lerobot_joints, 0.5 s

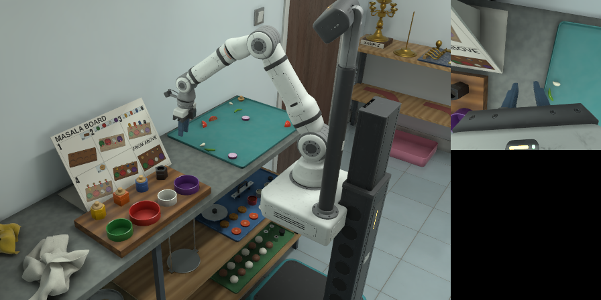R joints -13 28 102 1 44 -1, 602 123 123, 11 4 -99, 23 -97 -1, 32. Torso joints 494. Base. Camera -558 1334 1043, 52 -68 -52, -79 -61 1
{"j1.pos": -12.5, "j2.pos": 27.7, "j3.pos": 101.7, "j4.pos": 1.0, "j5.pos": 43.9, "j6.pos": -1.5, "grip.pos": 29, "t1.pos": 493.9, "forward.pos": 0.0, "left.pos": 0.0, "turn_left.pos": 0.0}

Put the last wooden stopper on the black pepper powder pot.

{"j1.pos": 3.3, "j2.pos": 29.2, "j3.pos": 100.9, "j4.pos": 1.4, "j5.pos": 39.3, "j6.pos": -5.2, "grip.pos": 29, "t1.pos": 493.9, "forward.pos": 0.0, "left.pos": 0.0, "turn_left.pos": 0.0}
